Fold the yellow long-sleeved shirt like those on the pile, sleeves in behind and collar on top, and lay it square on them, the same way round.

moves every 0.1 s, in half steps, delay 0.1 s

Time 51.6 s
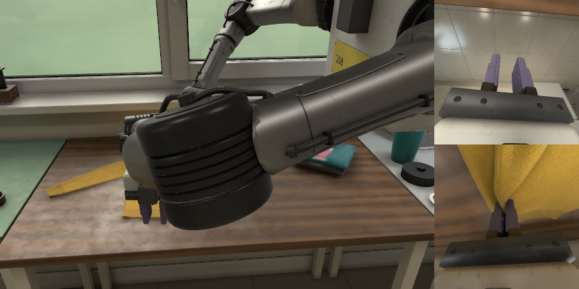C527 R484635502500600500400500504003e522534549 L468609386500600500600500496024e496534315

R500500500
hold
R500500500499500507500
R500502500501500515500
R500502500502500521500
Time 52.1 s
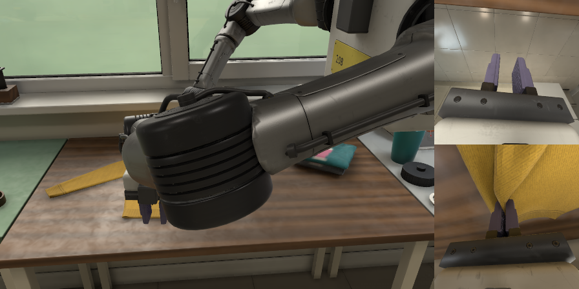C527 R483636502495600500400495504003e523534549 L468609386500600500600500496024e496534315

R500502500502500526500
R498502501502500530500
R498502501500500531500
R500502500501500533500
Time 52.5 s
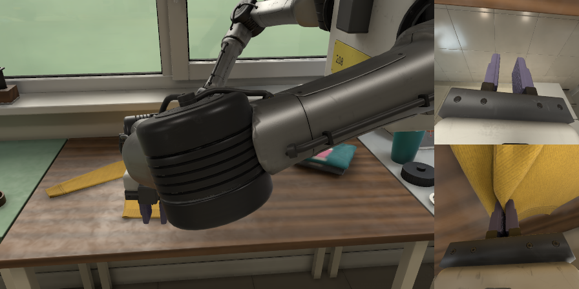C527 R483636502477597501403477504003e527536551 L468609386500600500600500496024e496534315

R500502500501500533500
R500502500503500532500
R498500501503500532500
R497498499502500530500e514514502
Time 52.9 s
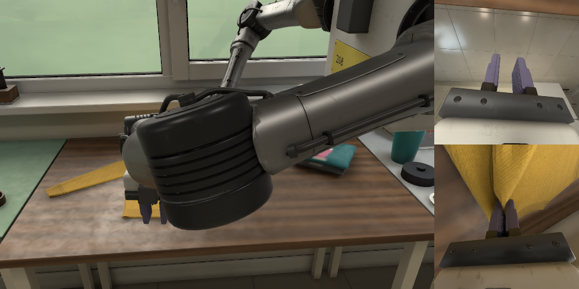C527 R483636502452588502412452504003e534540554 L468609386500600500600500496024e496534315

R498500501501500529500
R498500501502500526500
R500500500501500520500
R502498499499498512500
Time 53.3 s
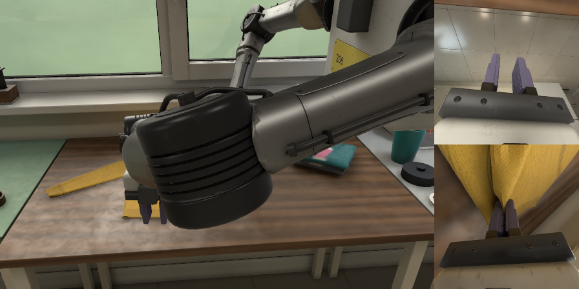C527 R483636502437578503422437504003e536543554 L468609386500600500600500496024e496534315

R500500500
R498500501501500502500
hold
hold
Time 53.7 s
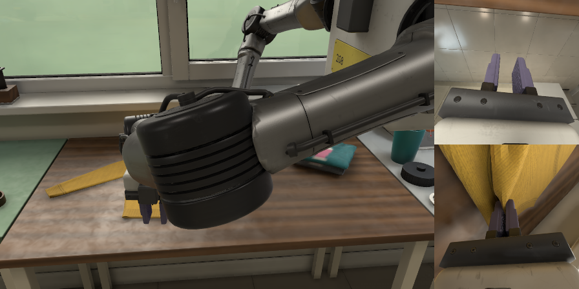C527 R483636502435576503424435503003e536543554 L468609386500600500600500496024e496534315

R500500500500500500514
hold
hold
hold
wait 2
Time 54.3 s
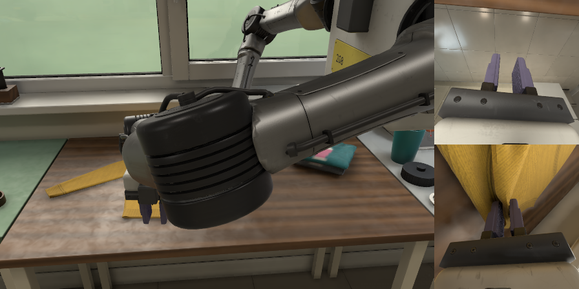C527 R483636502435576503424435503017e536543554 L468609386500600500600500496024e496534315

hold
hold
R503498501
R516484501
R529470499
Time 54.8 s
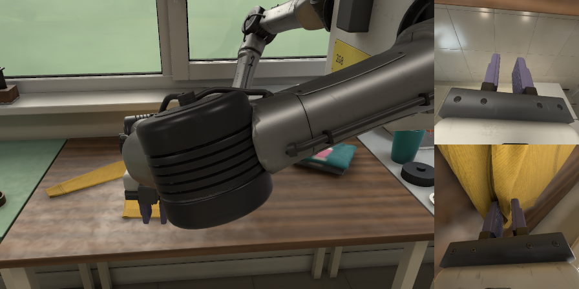C527 R484635502435576503424435503017e538542554 L468609386500600500600500496024e496534315

R533464499501500497500
R525462496500500496500
R513462496500500487500
R504464494498500479500
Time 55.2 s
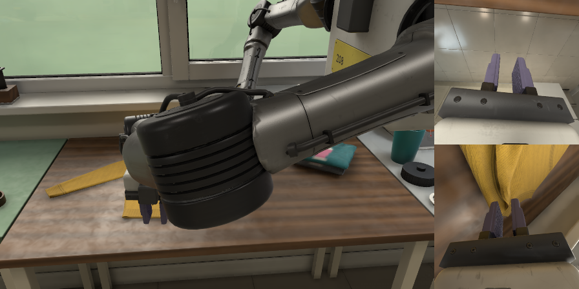C527 R489628502438578503422437503017e542539557 L468609386500600500600500496024e496534315

R496466493497500472500
R496468493498500470500
R494468492498500470500
R492470493498500470500
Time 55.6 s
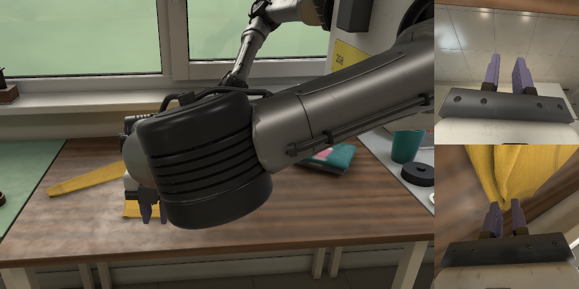C527 R489620500457590502410457504017e542532558 L468609386500600500600500496024e496534315

R488472495498500470500
R485472496498500470500
R481474498498500470500e469480491
R476476496499500471500e462484487
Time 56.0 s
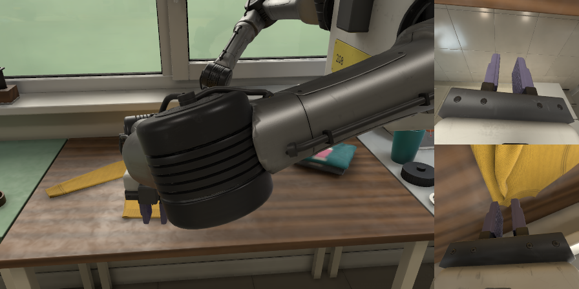C527 R486614499478598501403478504017e537529557 L468609386500600500600500496024e496534315

R470478497500502473500
R471482496499500476500
R472484498498500479500
R475488499498500483500
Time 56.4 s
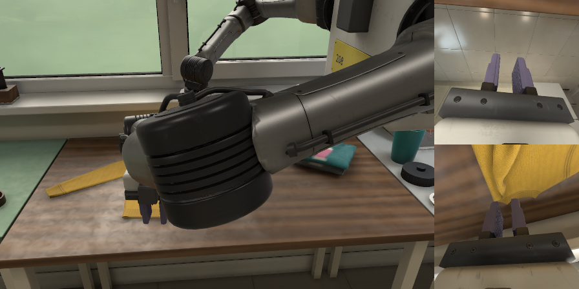C527 R480610499496600500400496504017e530527554 L468609386500600500600500496024e496534315

R484492499
hold
hold
hold
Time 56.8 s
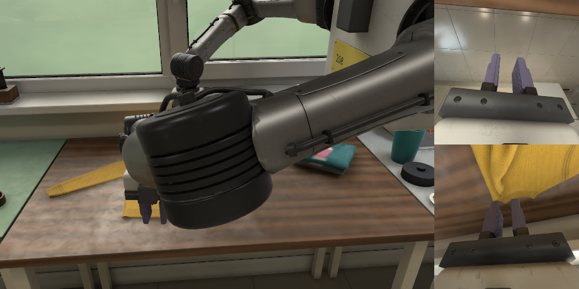C527 R478609499499600500400499504017e528527553 L468609386500600500600500496024e496534315

hold
R501502497 B501500499
R500502496 B501500498
R499500494500498500500 B502500496
R500500491 B504500494
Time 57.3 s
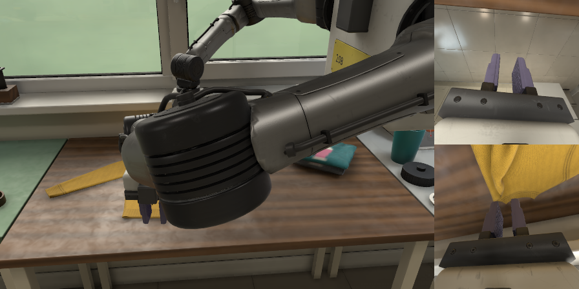C527 R478609498499600500400499504017e527527553 L468609387500600500600500496024e495534315

R499500489500496500500 B505500492
R498498487 B506500491
R500498487500496500500 B506500489
R501500484502494499500 B507500487
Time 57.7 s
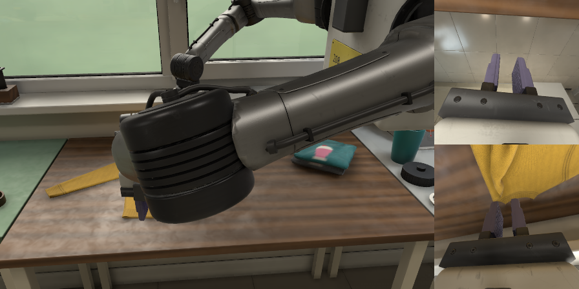C527 R478609498499600500400499504017e527527553 L465609389500600500600500493024e490534318

R499500480502494499500 B508500486
R498500479500494500500 B510501485
R500500478498494501500 B510501483
R501500475500492500500 B511501481
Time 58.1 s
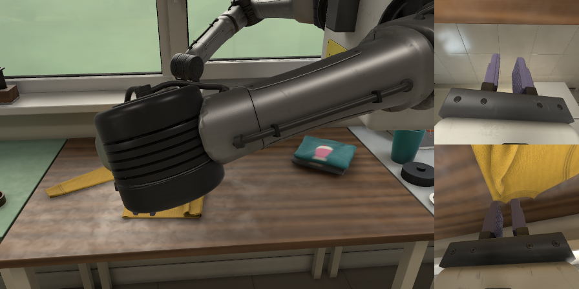C527 R478609498500600500400500504017e527528554 L461609394500600500599500489024e482534322

R501500475500492500500 B511501481
R497500472500492500500 B512501480
R497500472500492500500 B513501479
R500500473500492500500 B513501477
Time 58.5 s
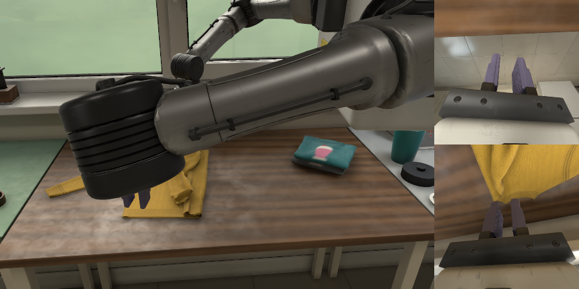C527 R478609498500600500400500504017e526529555 L455609401500600500599500483024e472534327

R500500473500490500500 B513502477
R500500473499490498500e477496489 B514503476
R500500469499490498500 B514502476
R497500472500490500500 B514502475
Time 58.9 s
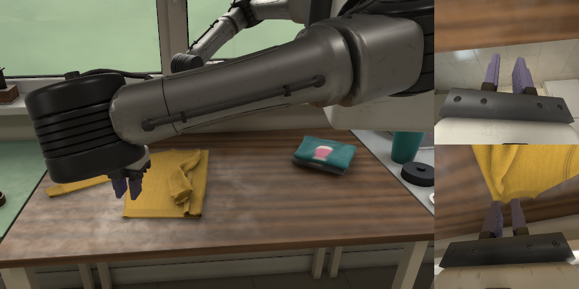C527 R478609498500600500400500504017e526529555 L449609408500600500597500477024e460534334

R500500473500490500500 B514503475
R501502470500490500500 B514504475
R496500470500490500500 B514504475
R498498474500490500500 B514504475
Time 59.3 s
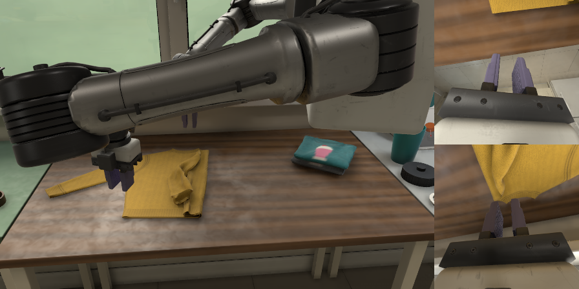C527 R478609498500600500400500504017e526530555 L443609416500600500595500470024e451534340

R499500476500490500500 B514504475
R498500474500490500500 B513504476
R496500475500492500500 B513504476
R497500477500492500500 B512504477
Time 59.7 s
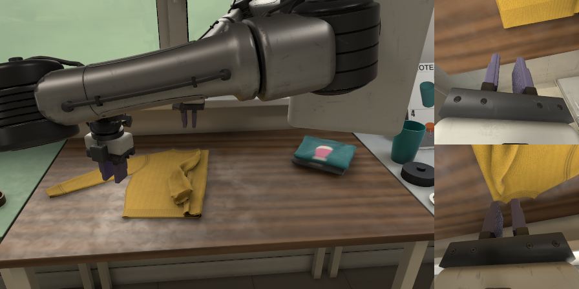C527 R478609498500600500400500504017e527531555 L437609425500600500593500463024e438534350

R498500479500490500500 B512504477
R498500479500490500500 B511504478
R497500481500492500500 B511505479
R497500481500492500500 B510505480
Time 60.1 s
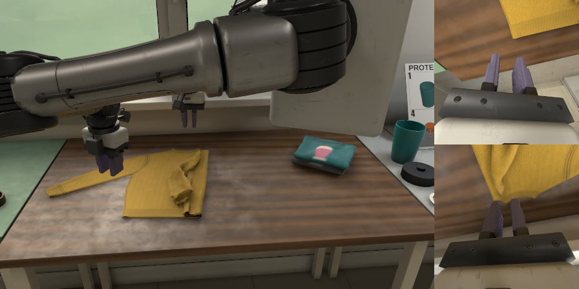C527 R478609499500600501400500504017e528531555 L434609432500600500590500457024e431534356

R497500481500492500500 B509504481
R497500486500494500500 B509504482
R498500487500494500500 B508504484
R497500486498494501500 B507503486
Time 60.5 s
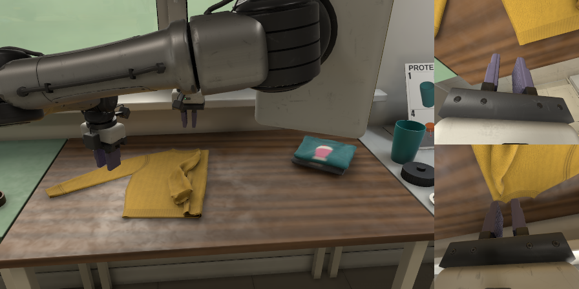C527 R478609499500600501400500504017e529532555 L431609439500600500588500452024e424534362

R498500487500494500500 B506503487
R500500491500496500500 B505503488
R497500490500496500500 B505503489
R498500492 B504502491
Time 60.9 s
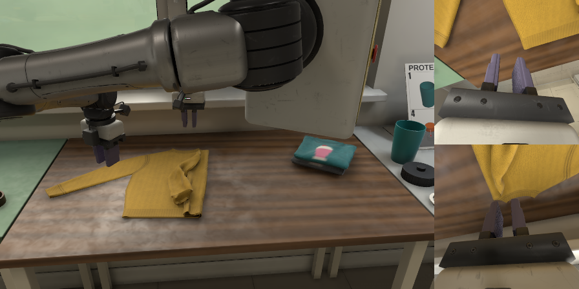C527 R478609499500600500400500504017e529532555 L429609443500600500586500449024e419534367

R497500495500498500500 B503502493
R500500496 B502501495
R500502496500498500500 B502501497
hold
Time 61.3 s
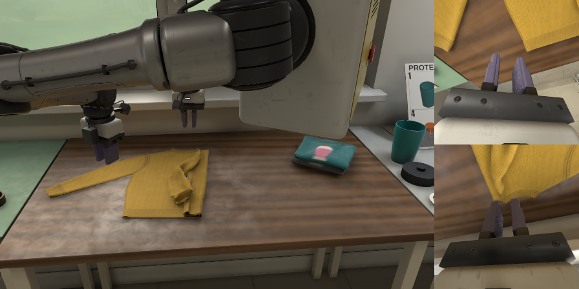C527 R478609499500600500400500505017e530533554 L428609445500600500585500447024e416534370

R500500500
hold
hold
hold
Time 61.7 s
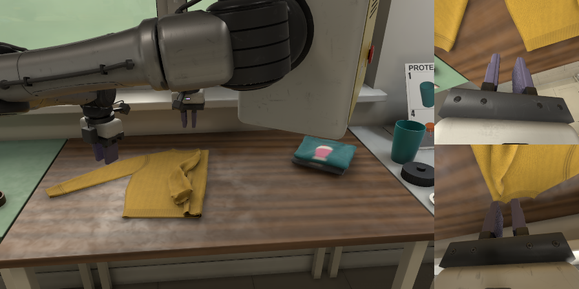C527 R478609499500600501400500504017e530533554 L428609445500600500585500447024e416534370

hold
R484500499500500500516 L504502496500496500511
R466502499 L510504493500492500500
R452502497 L511506490500490500500
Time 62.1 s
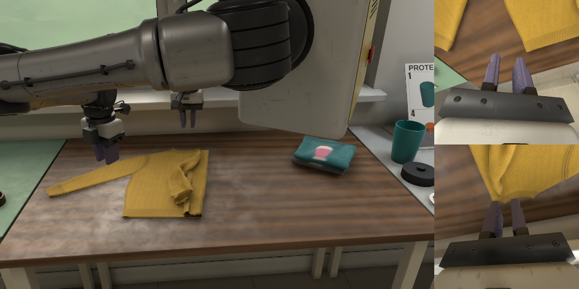C527 R476609499500600501400500504017e529533554 L429609445500600500586500448024e416534370

R449504496 L513508489500488500500
R445506496 L514512488500486500500
R442510496 L516514487500486500500
R437514496 L515518486500486500500
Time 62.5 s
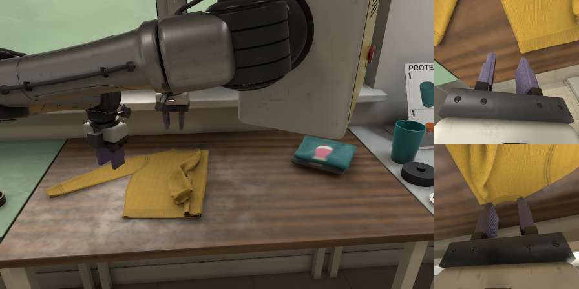C527 R463610498500600500400500504033e519534549 L432611442500600500591500458035e416536367

R436516496 L515520486500484500500
R436516496 L515522486500482500500
R436518498 L514524484500482500500
R438522497500500500500e455510469 L514526484500484500500
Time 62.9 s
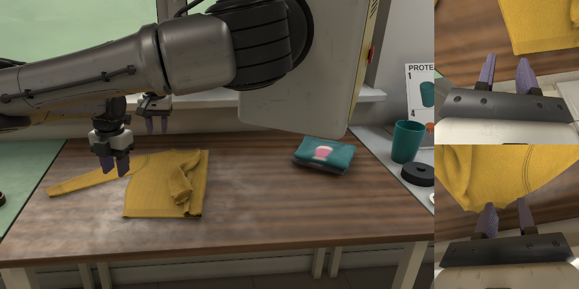C527 R451613497500600500400500504033e511537545 L435615440500600500595500468035e417539366

R440524496e457510468 L513526485500484500500
R443526497 L511528486500482500500
R447532497 L510532484500482500500
R452538497 L510534484500484500500
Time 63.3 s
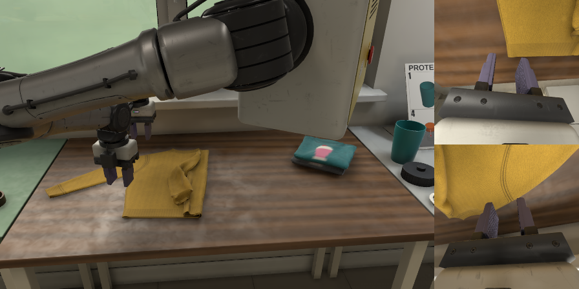C527 R437620496500600500400500504033e500541536 L438622436500600500598500481035e418544363

R456540497 L508534485500486500500
R462540499 L505532488500486500500e505516497
R466538499 L505532488500488500500
R470536499 L504528491500490500500
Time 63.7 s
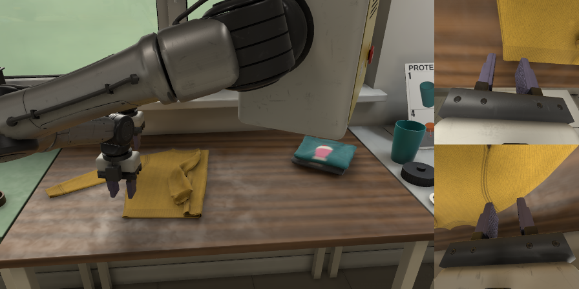C527 R429627496500600500400500504033e496545530 L439628434500600500600500491035e419547362

R475532499 L504524491500490500500
R486520498 L502514495
hold
hold
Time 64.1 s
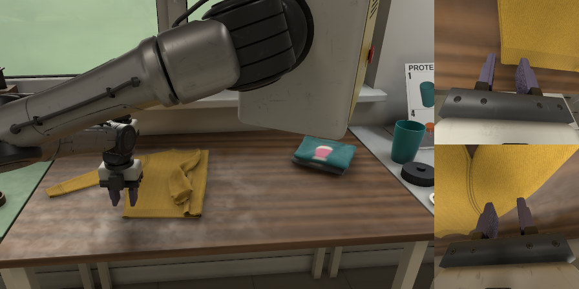C527 R425633495500600500400500504033e492550524 L440633432500600500600500496035e420551361

hold
R500506500 L500508500
R498514501 L500514500
R501520502 L500520500
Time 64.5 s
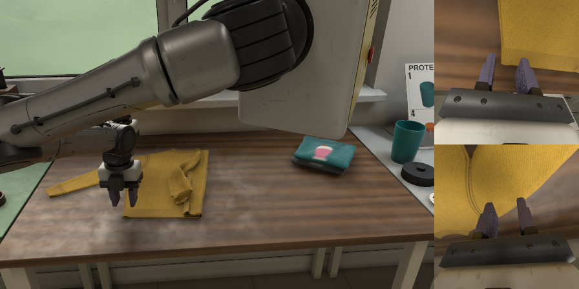C527 R425634496500600500400500504033e492550524 L439634432500600500600500496035e420551361

R501524502 L500524500
R500524500 L500526500
R499524498 L500524500
R500520500 L500520500
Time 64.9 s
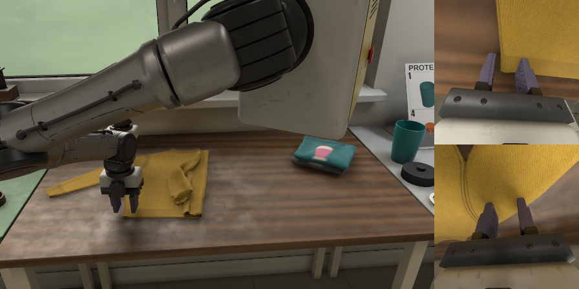C527 R425638496500600500400500504033e492553522 L439639432500600500600500496035e421554362

R501518502 L500516500
L500510500
R500504500
hold
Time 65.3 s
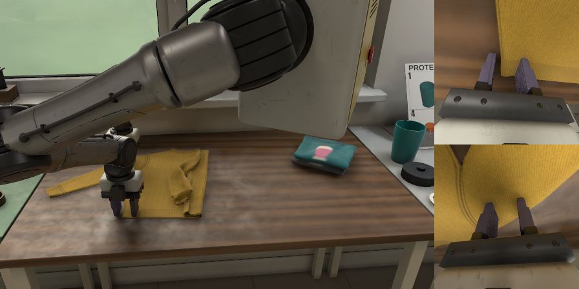C527 R425641496500600500400500504033e492555521 L439641432500600500600500496035e422555363

hold
R504504500500500500490 L506504499501500502489
R509504500 L511504499
hold
hold
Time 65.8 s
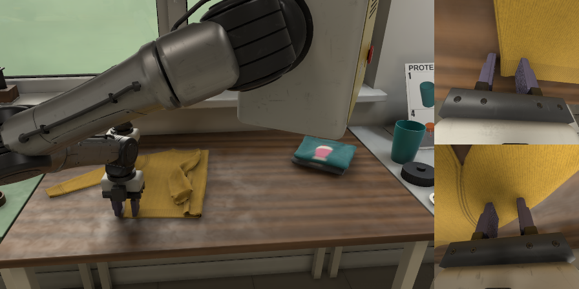C527 R425641496500600500400500504029e493555521 L440641432500600500600500496034e422556362

R504504500
hold
hold
hold
R509504500500500500490e499494503 L505504497500500500490
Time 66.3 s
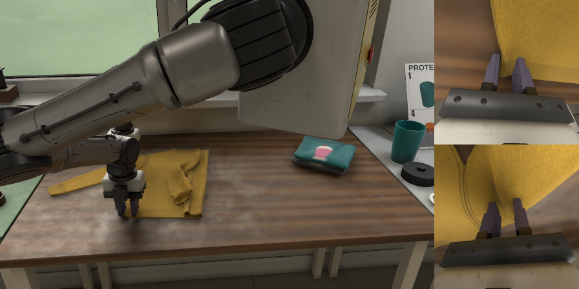C527 R426641496500600500400500504023e493555521 L441641432500600500600500496024e422556363

R512504501 L508504498
L508504498
hold
R506504499
